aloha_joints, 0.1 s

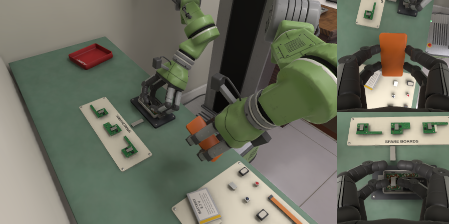R joints -53 -11 37 72 118 90 -57, 480 96 34, 67 -5 -74, -8 -100 0, 15, tips 18 -16 131, 18 15 131, -18 15 131, -18 -15 131. L joints 32 6 52 48 142 161 94, 502 318 121, 5 -54 -84, -100 -8 0, 40, tips 18 28 146, 18 -28 146, -18 -28 146, -18 28 146. Torso joints 614. Base. Camera 782 510 503, -48 -54 -69, -76 66 1
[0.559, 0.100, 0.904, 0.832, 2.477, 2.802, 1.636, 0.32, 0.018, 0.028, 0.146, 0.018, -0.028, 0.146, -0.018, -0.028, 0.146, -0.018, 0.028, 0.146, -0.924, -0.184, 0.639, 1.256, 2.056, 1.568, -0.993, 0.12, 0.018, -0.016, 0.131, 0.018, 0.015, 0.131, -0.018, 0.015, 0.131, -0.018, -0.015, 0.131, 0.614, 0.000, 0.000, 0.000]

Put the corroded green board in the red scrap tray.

[0.559, 0.100, 0.904, 0.832, 2.477, 2.803, 1.636, 0.20, 0.018, 0.014, 0.142, 0.018, -0.008, 0.140, -0.018, -0.008, 0.140, -0.018, 0.008, 0.140, -0.923, -0.184, 0.640, 1.256, 2.057, 1.569, -0.995, 0.06, 0.018, -0.011, 0.131, 0.018, 0.011, 0.131, -0.018, 0.011, 0.131, -0.018, -0.011, 0.131, 0.614, 0.000, 0.000, 0.000]
